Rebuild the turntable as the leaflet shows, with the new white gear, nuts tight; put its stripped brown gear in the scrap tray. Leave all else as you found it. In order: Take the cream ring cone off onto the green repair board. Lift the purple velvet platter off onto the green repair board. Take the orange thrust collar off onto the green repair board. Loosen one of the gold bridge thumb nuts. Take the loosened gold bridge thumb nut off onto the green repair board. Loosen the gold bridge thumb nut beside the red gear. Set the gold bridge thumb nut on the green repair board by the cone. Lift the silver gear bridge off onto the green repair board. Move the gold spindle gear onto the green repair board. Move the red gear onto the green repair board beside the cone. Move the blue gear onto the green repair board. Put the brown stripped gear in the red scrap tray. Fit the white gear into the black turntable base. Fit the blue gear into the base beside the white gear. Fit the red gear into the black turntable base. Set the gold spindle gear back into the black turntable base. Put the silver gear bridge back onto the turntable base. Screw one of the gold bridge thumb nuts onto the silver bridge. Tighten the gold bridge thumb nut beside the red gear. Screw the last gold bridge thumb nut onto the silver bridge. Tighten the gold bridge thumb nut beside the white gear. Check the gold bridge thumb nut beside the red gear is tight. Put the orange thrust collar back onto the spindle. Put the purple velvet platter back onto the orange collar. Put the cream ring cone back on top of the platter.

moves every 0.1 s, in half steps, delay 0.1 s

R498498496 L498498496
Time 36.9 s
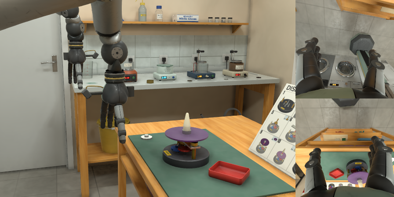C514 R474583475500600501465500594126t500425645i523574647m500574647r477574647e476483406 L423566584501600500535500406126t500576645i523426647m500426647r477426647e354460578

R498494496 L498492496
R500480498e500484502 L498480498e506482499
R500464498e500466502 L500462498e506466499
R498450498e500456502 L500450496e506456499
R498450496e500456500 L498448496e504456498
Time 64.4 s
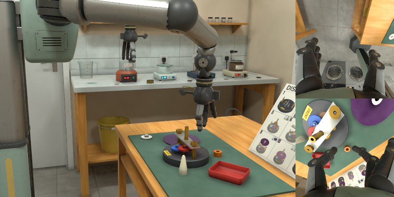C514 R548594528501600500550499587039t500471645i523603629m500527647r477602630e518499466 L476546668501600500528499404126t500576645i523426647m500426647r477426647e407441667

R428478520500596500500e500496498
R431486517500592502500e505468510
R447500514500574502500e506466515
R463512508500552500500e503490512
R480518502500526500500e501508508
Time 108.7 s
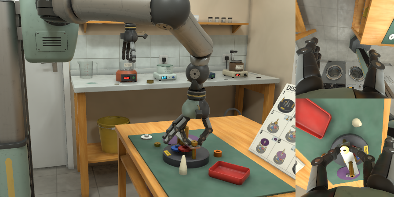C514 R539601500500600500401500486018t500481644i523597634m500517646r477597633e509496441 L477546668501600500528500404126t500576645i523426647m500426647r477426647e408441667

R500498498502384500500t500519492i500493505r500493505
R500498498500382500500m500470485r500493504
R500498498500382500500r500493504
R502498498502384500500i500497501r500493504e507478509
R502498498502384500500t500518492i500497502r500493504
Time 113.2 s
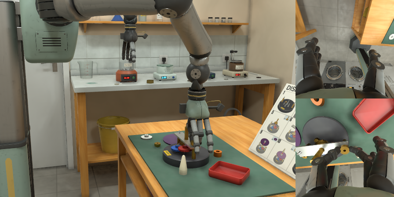C514 R539600500500600500533500406018t500481644i523577645m500517646r477579645e511489444 L476546668501600500528499404126t500576645i523426647m500426647r477426647e408441667

R502498498500412500500t500499500m500501500
hold
R500500496500518500500t500501499m500501499
R498500496500574500500t500500499i500502499r500501499
R498500496500606498500t500498499m500504500
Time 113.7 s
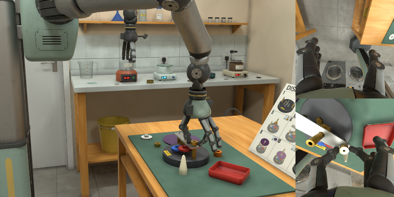C514 R540600500500600500577500437023t500477645i523577645m500519646r477580645e512486446 L477547668501600500528499404126t500576645i523426647m500426647r477426647e408441667

R498498498500616498500t500497499
R496498498500616500500e497518492
R498498498500616500500
R498498498500614500500t500499500i500510495m500501500r500511494
R496498498498614500500t500499501i500513493m500502501r500514492e500516500
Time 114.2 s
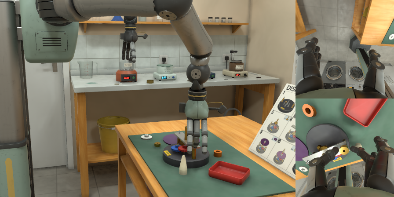C514 R539600500500600501483501401030t500475644i523579644m500522646r477581644e510491442 L476547668501600500528499404126t500576645i523426647m500426647r477426647e407441667

R496500498498616500500i500517490r500513491
R498498502500618498500i500512492r500510492
R498500500500616498500i500510493r500509493
R496498500500614500500i500507495e500514502
R496498500500614500500t500503500m500496500r500504497
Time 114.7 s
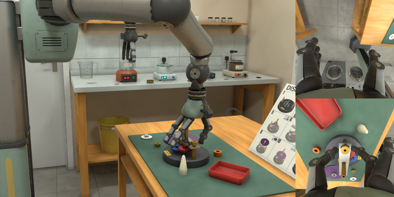C514 R539600500500600500404500471033t500474645i523598633m500524647r477598633e509496440 L477546668501600500528500404126t500576645i523426647m500426647r477426647e408441667

R498498500498616500500t500504500i500502498m500494500r500501499
R498500498498588500500t500504500
R498500500500542500500t500504500m500494500
Rt500504500
Rt500499500m500498499
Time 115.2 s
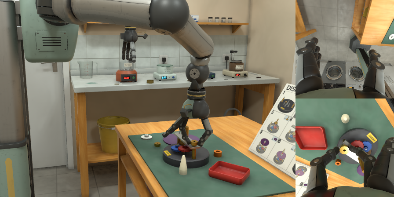C514 R539600500500600500414500551024t500478645i523601631m500519647r477601631e509500440 L477546668501600500528499404126t500576645i523426647m500426647r477426647e408441667

R500498498500500500500t500508497i500501499m500486494r500501499
R500498498500476500500t500516494i500498502m500475488r500498502
R500498498500434500500t500522491i500494505m500467483r500495504e505486506
R500498498502406500500i500493506m500467483r500493506
R500498498502396500500t500521491i500493505r500493505
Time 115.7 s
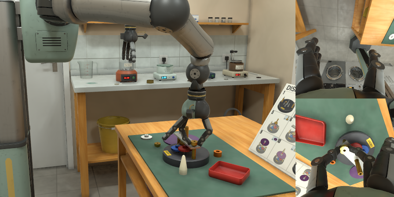C514 R539601500500600500402500521018t500481644i523597634m500516646r477597634e509498440 L477547668501600500528499404126t500576645i523426647m500426647r477426647e408441667

R500498496502394500500t500520491i500494504r500494504
R500498496500394500500t500519492i500495503m500468484r500496503e507480511
R500498498500396500500i500494504m500469484
R500498498500394500500t500518492i500494504m500470485
R500498498502396500500
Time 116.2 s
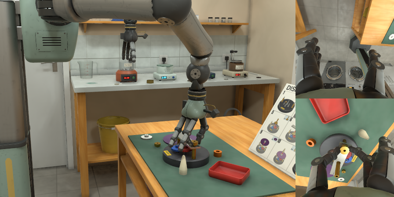C514 R539601500499600500429500430018t500481644i523588641m500516646r477588641e510494442 L477546668501600500528499404126t500576645i523426647m500426647r477426647e408441667

R500498498502394500500
R500498498502394500500t500509497i500501500m500484494e507480509
R502498498502396500500t500501500i500502499m500500501
R500498498500420500500t500499500m500501500
R500498498500464500500i500502499
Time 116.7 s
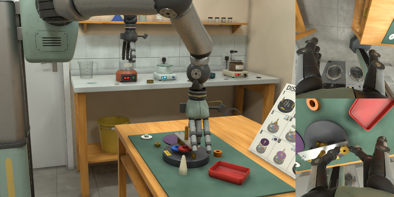C514 R539600500500600501518501402020t500479645i523586642m500517647r477589640e511490443 L476546668501600500528499404126t500576645i523426647m500426647r477426647e408441667

R498500496500518500500t500500499m500501499
R496500496500570498500t500499500
R496498498500598498500t500496500m500505500
R498498498500608500500t500495500i500505496m500506500r500507495e498512496
R498498498500608500500t500495500i500509493m500505500r500506496
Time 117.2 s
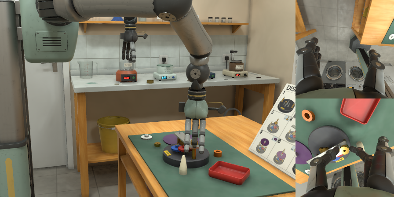C514 R539600500500600500472500404027t500476645i523588641m500521646r477589640e510492442 L476546668501600500528500404126t500576645i523426647m500426647r477426647e407441667

R496500498500608500500t500498500i500508494r500510492
R496500500500608500500i500510492r500508493
R498498500498608500500i500508494
R498498500498608500500t500503500i500506495m500497500r500505496
R496500500500608500500t500506500m500496500e500512502
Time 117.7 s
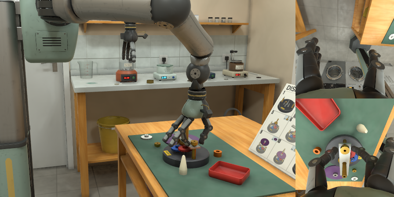C514 R539600500500600500404500473033t500473645i523601631m500524646r477600631e509496441 L477546668501600500528500404126t500576645i523426647m500426647r477426647e407441667

R498500498500582498500t500504500m500496500
R498498498500540500500t500504500m500496500
R498498498500510500500t500504500m500496500
Rm500496500
Rt500500501m500499500
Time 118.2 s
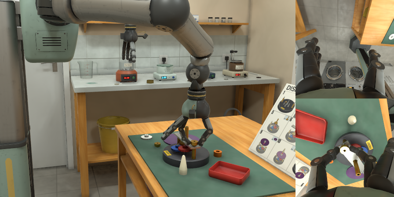C514 R539600500500600500402500522023t500479645i523602629m500520647r477603629e509498440 L477546668501600500528500404126t500576645i523426647m500426647r477426647e408441667

R498498498500476500500t500508497i500497502m500486495r500498502
R498498498500434500500t500517493i500494505m500473488r500495504
R500500498500406500500t500522490i500494505m500467483r500493506
R500498498500398500500i500494505r500494505e507486511
R498498500502398500500t500522490i500494505m500468483r500494505
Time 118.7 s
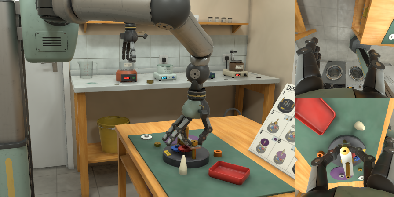C514 R539601500500600500404500471019t500480644i523597634m500517646r477598633e509497441 L477546668501600500528500404126t500576645i523426647m500426647r477426647e408441667

R498498500502394500500i500493505r500494505
R498498498500396500500i500493504r500493505e507482511
R498498498500396500500i500495503
R498498498500396500500i500494503
R498498498500398500500i500493504m500469484r500497502
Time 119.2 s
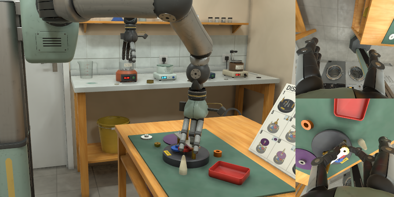C514 R539601500500600500472500404018t500480644i523588640m500516646r477589640e510492442 L477547668501600500528499404126t500576645i523426647m500426647r477426647e407441667

R498498498500396500500
R498498498502398502500i500494503e505482511
R498498496502396502500
R500498498500396500500
R500496496500420500500
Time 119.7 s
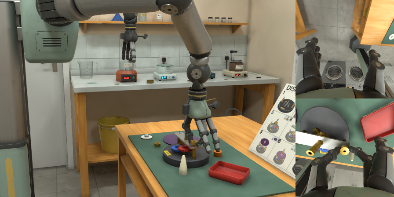C514 R539600500500600501564501423018t500480644i523579645m500516646r477587641e511488444 L477547668501600500528499404126t500576645i523426647m500426647r477426647e407441667

R500494496500462500500
R500494496
hold
R500496496t500520492i500498501m500472486
Rt500522491m500469484
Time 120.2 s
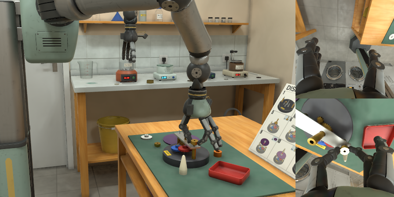C514 R539600500500600500582500443018t500481644i523579645m500516646r477587641e512486446 L477546668501600500528499404126t500576645i523426647m500426647r477426647e407441667

Ri500499500
R500490496
R500480496
R495470494500506500500
R487464491500516500500t500518492m500473487e493480489
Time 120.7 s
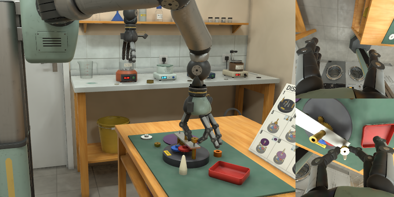C514 R539597500500600500582500443018t500481644i523577645m500516646r477587641e511485445 L477546668501600500528499404126t500576645i523426647m500426647r477426647e407441667

R476466484500534500500t500512496i500498501m500482493
R465478478500552500500t500508497m500487495
R457492471500566498500t500509497i500499500m500485495
R452506469500570500500t500511496i500501500m500482493
R452518467500572500500t500513495m500479491
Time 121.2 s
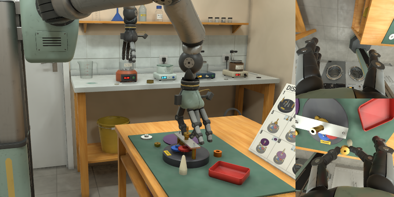C514 R531592495500600500550500413019t500481644i523576646m500518646r477587641e507483436 L477546668501600500528499404126t500576645i523426647m500426647r477426647e407441667

R452528467500572500500t500515494m500476489e481518472
R453542471500570500500t500517493m500474488e481534472
R455556471500568500500t500519492m500472486e479552472 Le506502499
R461566474500558500500
R474566481500540500500t500518493
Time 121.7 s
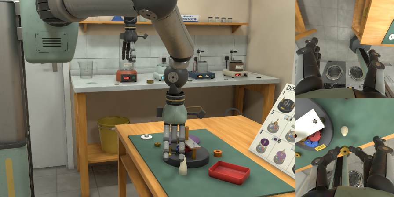C514 R519603487500600500487500401018t500481644i523578645m500517646r477587641e500491427 L477546668501600500528499404126t500576645i523426647m500426647r477426647e407442667

R483560488500522500500m500473487
R489550495500512500500
R494540499
R498532500t500514495m500477490
R498520500t500507498m500488496
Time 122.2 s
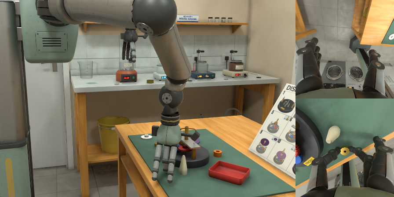C514 R516618485500600500471500404018t500481644i523578645m500517646r477587641e500500428 L477546668501600500528500404126t500576645i523426647m500426647r477426647e408441667

R498504498t500501500m500499500
Rt500499500m500501500
hold
Rt500499499
Rm500500499
Rt500495500i500502499m500505500r500501499
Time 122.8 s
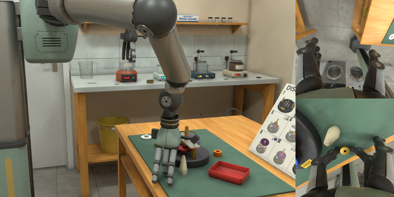C514 R516619485500600500471500404022t500479645i523578645m500519647r477587641e500501428 L477546668501600500528500404126t500576645i523426647m500426647r477426647e408441667

Rt500491500i500513493m500509500r500508494
Ri500516491m500508500r500509494
Rt500496500i500515491m500504500r500510492
R498494498i500512491m500502500r500509493
R500482498t500496500i500510492m500504500r500507494
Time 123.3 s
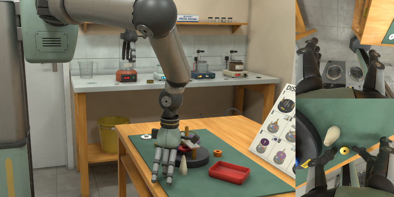C514 R516619485500600500471500404038t500471644i523592638m500527646r477595636e500501428 L477546668501600500528500404126t500576645i523426647m500426647r477426647e407441667

R500464500500502500500t500494500m500506500
R503442506500506500500
R505426511500510500500i500502498r500503497
R515414527498524500500e511464509
R523412542498540500500e525458525
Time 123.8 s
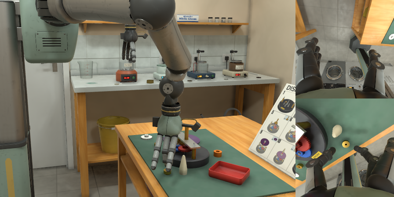C514 R517607486500600501467501406049t500466644i523602630m500532646r477599632e499496425 L477546668501600500528500404126t500576645i523426647m500426647r477426647e407441667

R533418561500554500500
R538432570500562500500
R540448574498568500500
R542460574498568500500
R538476568500564500500e536484571
